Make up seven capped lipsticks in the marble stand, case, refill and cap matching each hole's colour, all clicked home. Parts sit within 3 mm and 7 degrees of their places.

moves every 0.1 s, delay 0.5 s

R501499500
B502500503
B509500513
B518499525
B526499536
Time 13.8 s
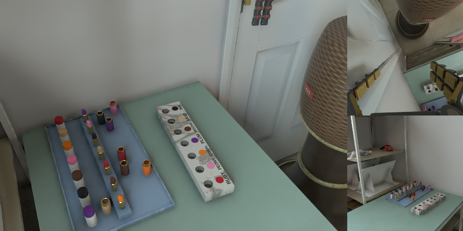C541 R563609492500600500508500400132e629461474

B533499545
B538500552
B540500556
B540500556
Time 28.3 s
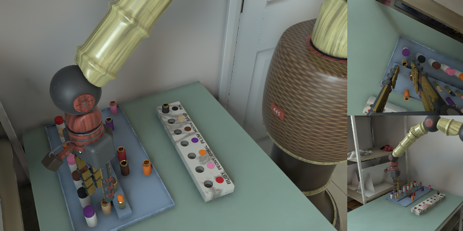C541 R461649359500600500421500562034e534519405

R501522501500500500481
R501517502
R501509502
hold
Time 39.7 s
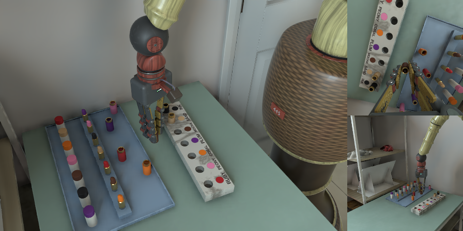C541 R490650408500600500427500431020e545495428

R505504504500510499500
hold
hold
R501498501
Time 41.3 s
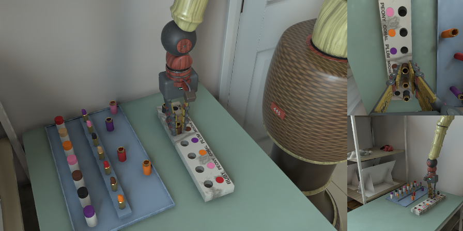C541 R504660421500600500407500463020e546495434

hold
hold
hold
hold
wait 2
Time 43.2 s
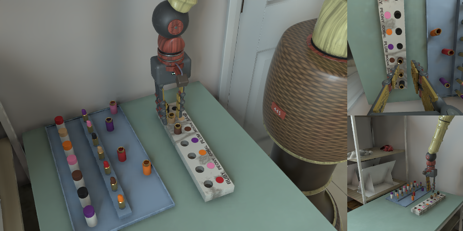C541 R495648422500600500407500463034e548490437

R455505508
R460506507
R472507505
R484507503
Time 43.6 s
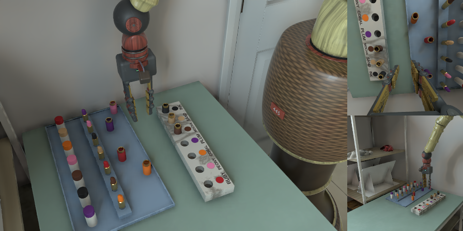C541 R475648426501600500407501463034e540496440

R495504502
hold
R501498500
hold
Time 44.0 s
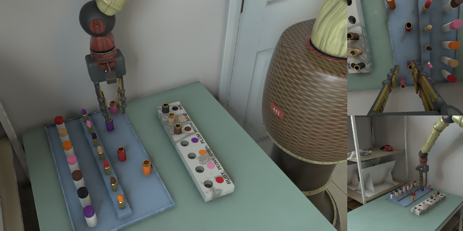C541 R456651429501600500407501463034e530506442

R501500499
R500508499
R499515498500500500481
R500518499
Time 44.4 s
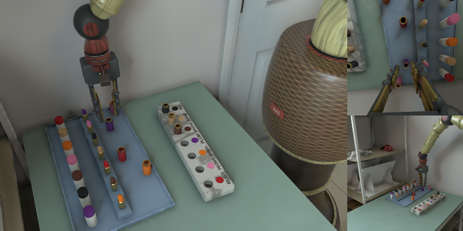C541 R453653430500600500407500463034e527510442

R501515499
R502508500
hold
hold
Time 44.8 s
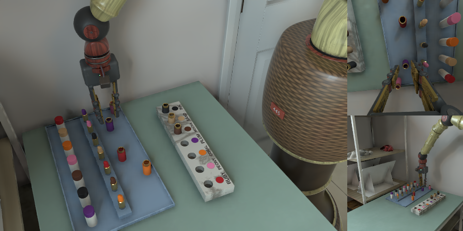C541 R453656429500600500407500463034e527511442

hold
hold
hold
R501499500500500500494
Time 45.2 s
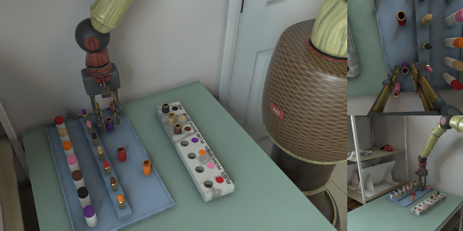C541 R453662429500600500407500463030e524516441

hold
hold
R504491499
R510484497
R523480492
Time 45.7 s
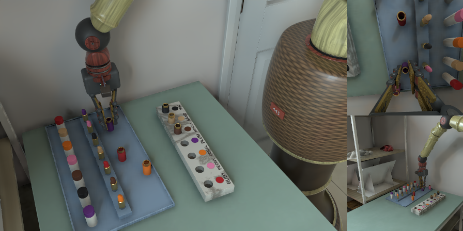C541 R453661429500600500407500463020e524516441

R538483487
R546486483
R550490482
R551493481
R552494481
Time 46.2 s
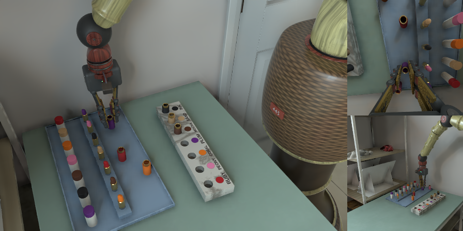C541 R455658428500600500407500463020e526513441

R552495482
R551496482
R548498484
R542499486
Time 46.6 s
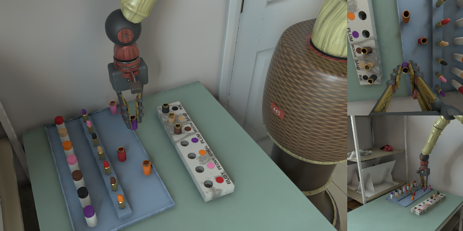C541 R478653420499600500407499463020e539499436

R531501490
R520502493
R510502497
hold
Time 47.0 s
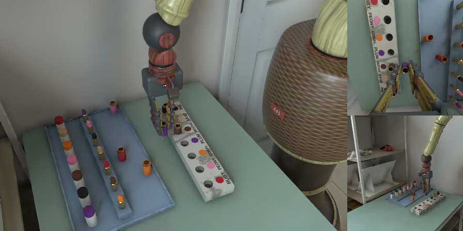C541 R497652413499600501407500463020e547493432

hold
hold
R501503502
R501508502
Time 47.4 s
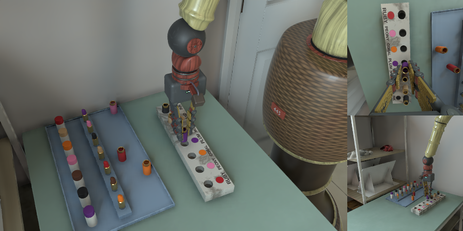C541 R509653409500600501407500463020e552491429

R501511501
R500510500
R501509501
R501507501
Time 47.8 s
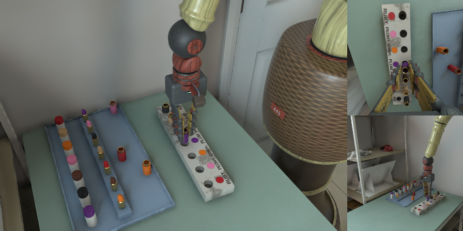C541 R509654409500600500407500463020e552491428

R500504501
hold
hold
hold
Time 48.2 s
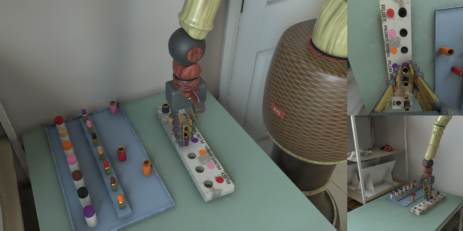C541 R509659409500600501407501463020e549495427

hold
hold
R500499501
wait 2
R500499501500500500514
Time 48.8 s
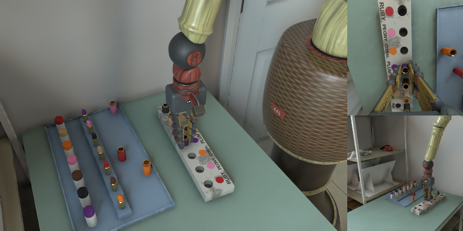C541 R509660409500600500407500463020e548496427

hold
hold
hold
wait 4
R501488501
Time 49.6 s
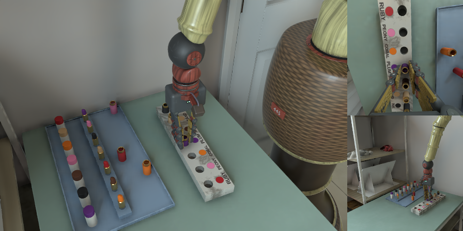C541 R508660409500600500407501463028e548496427

R500477501
R499470501
R498471499
R487480490
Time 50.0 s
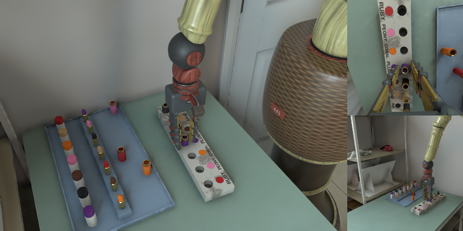C541 R509660409500600501407501463034e548496427

R476491480
R465499471
R459502467
R461506468
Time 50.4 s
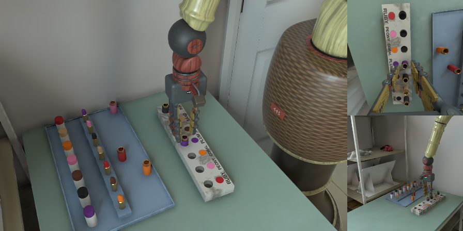C541 R508651409500600500407500463034e552491428

R466508472
R477510480
R487509489
R495505497
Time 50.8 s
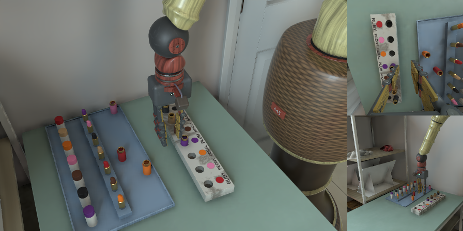C541 R497648399501600501407501463034e551492426

R499500500
R500498501
hold
R500500501
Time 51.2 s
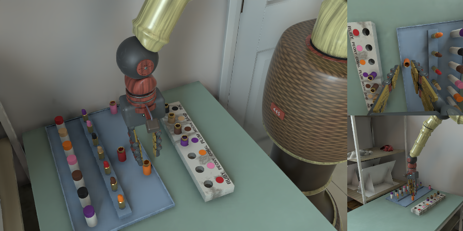C541 R484653388501600501407502463034e543501419

R501507502
R502515502500501500481
R502518502
R502515502
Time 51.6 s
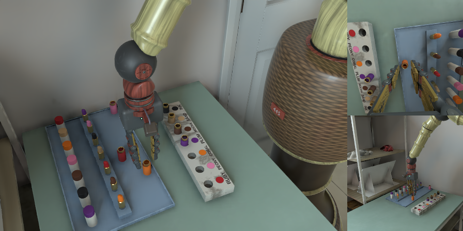C541 R483654387501600501407501463034e542503418

R501508501
hold
hold
hold
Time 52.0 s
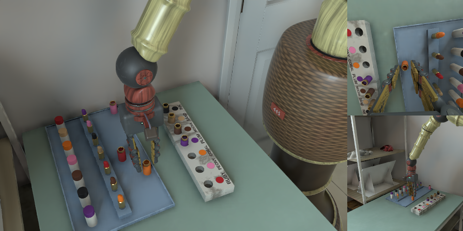C541 R483658388501600501407501464034e541505417

hold
R504491503500500501494
R509483504
R521479508
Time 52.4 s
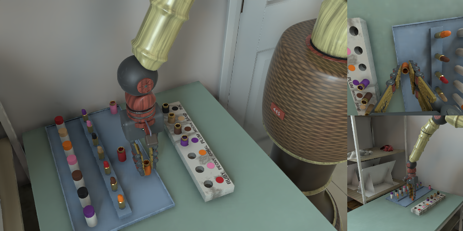C541 R484662388501600501407501464021e539508416

R534481512
R542485514
R544489515500499499500
R541493514
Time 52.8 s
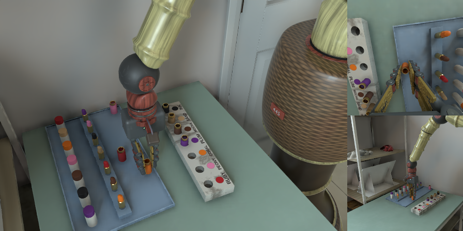C541 R485659388499600501407500463020e542505417

R536497512
R526500509
R517502506
R507501503
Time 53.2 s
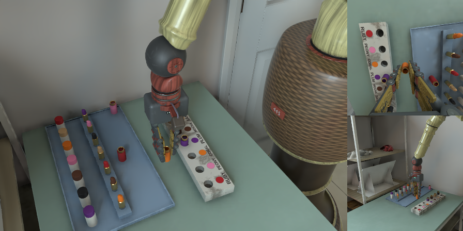C541 R499653393499600500407499463020e549497420

hold
R501499502
hold
hold
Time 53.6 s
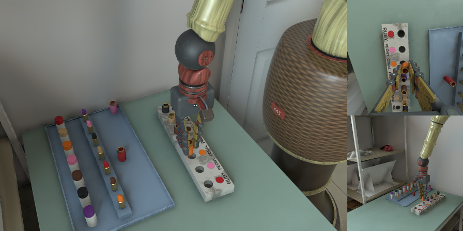C541 R512653397499600501407500463020e555491421

hold
R501504501
R501509501
R501511501
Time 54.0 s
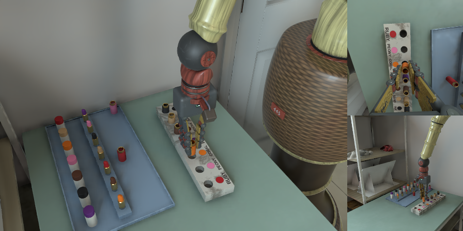C541 R513653397500600501407500463020e556491421

R500510501
R500509501
R500508501
R500504501
hold
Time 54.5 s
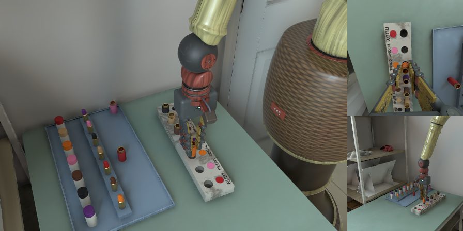C541 R514655398500600501407500463020e555493421

Re492500498
hold
hold
R501499501499500500514
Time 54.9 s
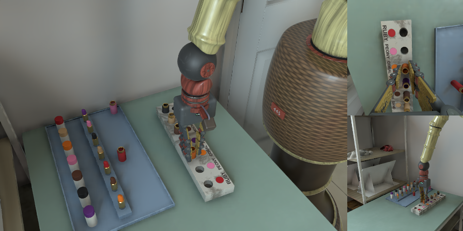C541 R514660397500600501407500463020e552496419

hold
R501499501500500500500
hold
hold
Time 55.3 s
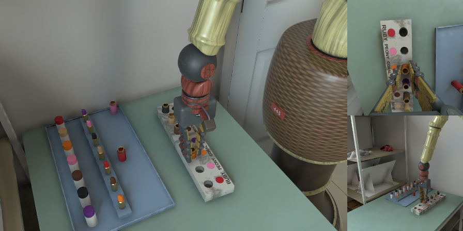C541 R514661397500600501407500463020e551496419

hold
hold
hold
R500488502
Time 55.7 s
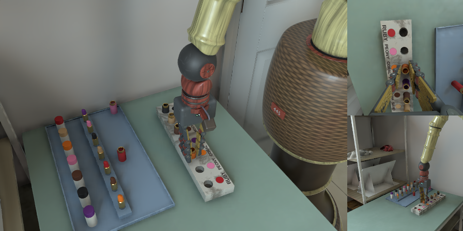C541 R514661397500600500407500463024e551496419

R500477502
R500471501
R498472503
R489481511
R479490520501500500500
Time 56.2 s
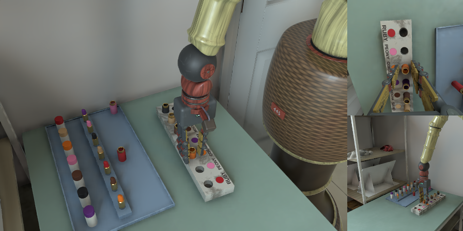C541 R514661397500600500407500463034e551496419

R468496529502499500500
R462497534
R459498537501499501500
R459499538502499501500
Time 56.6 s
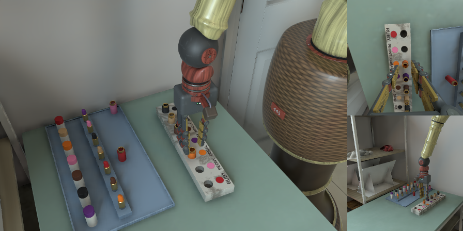C541 R513650398500600500407500463034e557489422

R460499538
R459500537502499502500
R459501537502499502500
R459502537
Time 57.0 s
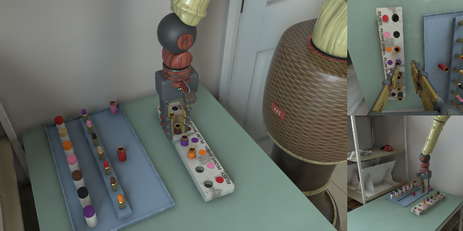C541 R501648408500600502408501462034e552490429

R459502537502499501500
R460503536502499502500
R463505533502499502500
R468506529502499502500
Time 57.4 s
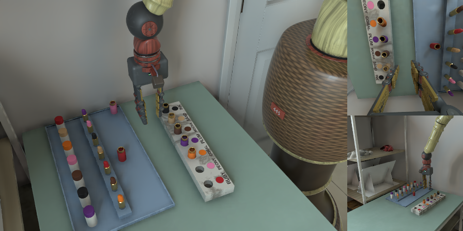C541 R483648424499600503408501461034e543494438

R476506521502499501500
R485505513502499501500
R494503505
hold
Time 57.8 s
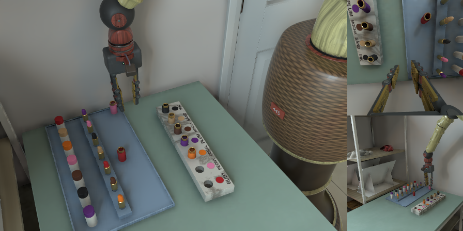C541 R465650439498600505409501460034e535501446

hold
hold
hold
hold
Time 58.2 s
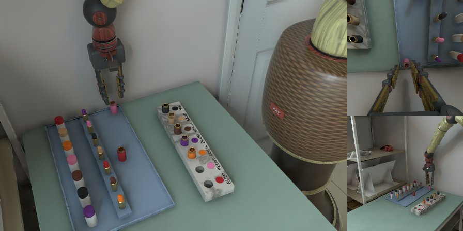C541 R454653449498600507409501458034e528508450

R501498499
R502498498
hold
hold
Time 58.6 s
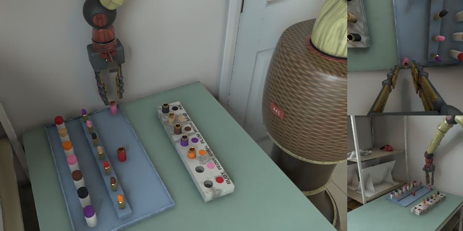C541 R453654450497600508409500458034e528509450

hold
R501506499
R500515497500500501481
R501519497
R501515499
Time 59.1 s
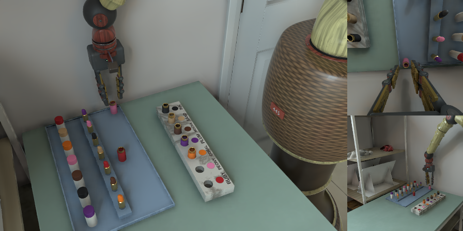C541 R453654449497600508409500458034e528509450

R501507500
hold
hold
hold
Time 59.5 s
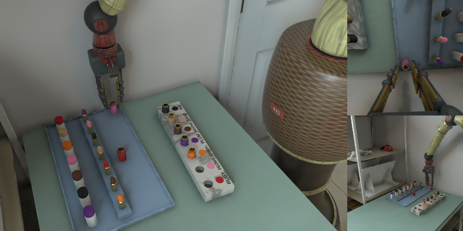C541 R453658449496600508409500458034e527511450

hold
R501499500501500500494
hold
R502498499500500500500
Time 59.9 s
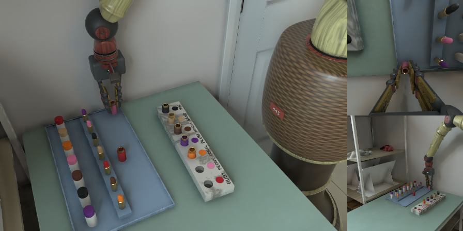C541 R453661449496600508409500458021e525514450

hold
hold
R504489497
R508479493500501500500
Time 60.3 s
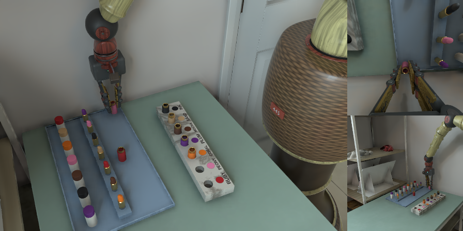C541 R453662449496600508409500458020e525514449

R518473483
R529475473
R536479466500501499500
R538484463
